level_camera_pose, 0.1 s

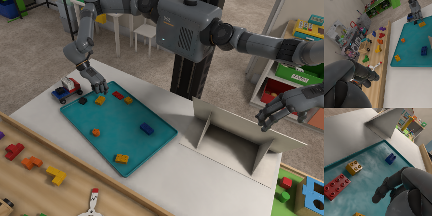R -249 771 822, 2 100 -1, 83 -3 -55, 22, tips 16 20 124, 26 73 125, 6 44 75, -13 40 67. L 371 446 405, 0 100 0, 100 0 4, 96, tips 17 13 122, 29 -106 123, 6 -107 125, -18 -107 121. Base. Camera 1607, 6 72 69, 100 -8 0
R438693456502600499583497445022t500500500i500500500m500500500r500500500 L593611351500600500600500504096t500500500i500500500m500500500r500500500 B500500500

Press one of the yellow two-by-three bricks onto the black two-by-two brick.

R438695455503600498584497446023m500500501r500500501
